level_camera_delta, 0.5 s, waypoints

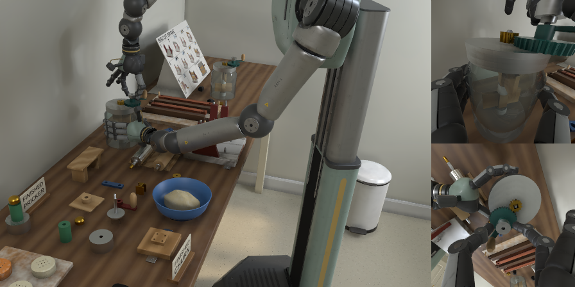R -260 597 1470, -1 100 1, -77 -1 64, 33, tips 0 -26 144, 23 102 129, 0 25 146, -23 102 129. L -294 706 1455, -68 9 72, 73 -1 69, 114, tips 0 68 145, 23 -63 147, 0 -64 147, -23 -64 147. Base. Camera 792, 3 47 88, 100 -6 0

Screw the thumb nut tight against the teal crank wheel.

R500499501500500500476t500511498i500498502m500484497r500500500 L501500500500501500485t500476504i500514502m500512503r500511502 B500500500
